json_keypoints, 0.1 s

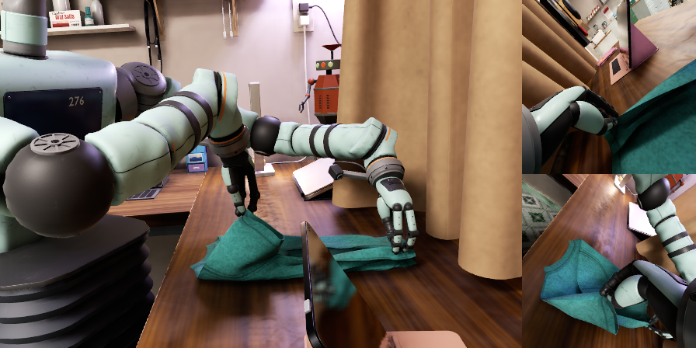R 395 114 863, 6 -18 -98, -1 98 -18, 0, tips 10 44 100, 17 40 102, 2 47 105. L 635 197 796, 7 -18 -98, -59 79 -19, 0, tips 12 -37 103, 18 -47 106, 2 -45 105. Base. Camera 729 -503 1074, -42 88 -21, 91 42 -6
{"right": {"points": [388.3, 135.1, 980.4, 395.4, 104.0, 864.3, 395.3, 123.7, 860.7], "thumb": [10.5, 43.7, 99.7], "index": [17.0, 39.8, 102.3], "middle": [1.6, 47.3, 105.0]}, "left": {"points": [627.1, 218.8, 913.3, 629.6, 204.6, 793.8, 641.3, 188.8, 797.6], "thumb": [12.2, -37.0, 102.6], "index": [18.5, -46.7, 105.5], "middle": [2.0, -45.4, 104.7]}, "base": [0.0, 0.0, 0.000]}

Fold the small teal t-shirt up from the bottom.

{"right": {"points": [378.7, 161.9, 979.7, 388.0, 125.5, 865.3, 387.9, 144.9, 860.9], "thumb": [16.5, 60.9, 89.4], "index": [16.5, 27.3, 95.1], "middle": [4.5, 37.1, 99.9]}, "left": {"points": [623.2, 230.2, 912.1, 627.4, 209.4, 793.5, 639.1, 193.9, 798.3], "thumb": [17.2, -63.5, 87.4], "index": [16.1, -25.4, 94.2], "middle": [3.7, -36.1, 99.7]}, "base": [0.0, 0.1, 0.000]}
